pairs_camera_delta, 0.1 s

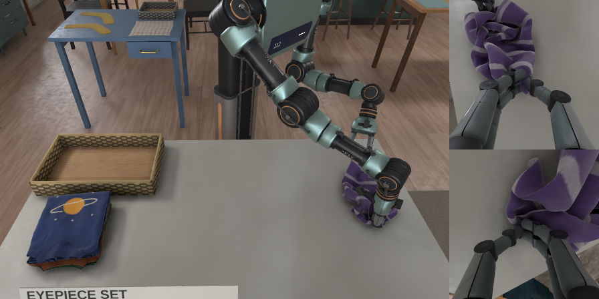R 492 228 1032, 16 68 71, 51 -68 54, 0, tips 0 -11 147, 12 4 148, -12 4 149. L 491 26 1193, -24 97 5, -90 -24 37, 0, tips 0 7 147, 12 -6 148, -12 -4 147. Base. Camera 872, 0 -75 -66

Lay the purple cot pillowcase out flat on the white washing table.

R: position x=-2 y=+1 z=+0 rotation rx=+0.2 ry=+0.0 rz=+0.1 thumb thumb_x=+0 thumb_y=+14 thumb_z=-7 index index_x=+0 index_y=-11 index_z=-5 middle middle_x=+0 middle_y=-13 middle_z=-6 | L: position x=+0 y=-1 z=-1 thumb thumb_x=+0 thumb_y=-9 thumb_z=-4 index index_x=+0 index_y=+8 index_z=-3 middle middle_x=+0 middle_y=+6 middle_z=-3 | base forward=+0 left=+0 turn_left=+0.0
